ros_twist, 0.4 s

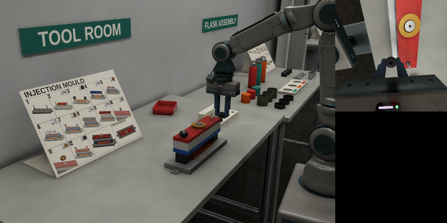R 434 -35 147, -1 0 -100, 100 -9 -1, 25. Base. Camera 48 1138 566, 44 -84 -32, -89 -46 0

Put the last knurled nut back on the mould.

twist: {linear: {x: 0.081, y: -0.050, z: 0.051}, angular: {x: 0.02, y: 0.00, z: 2.03}}
gripper: {position: 0.022}
cmd_vel: {linear: {x: 0.000, y: 0.000}, angular: {z: 0.000}}
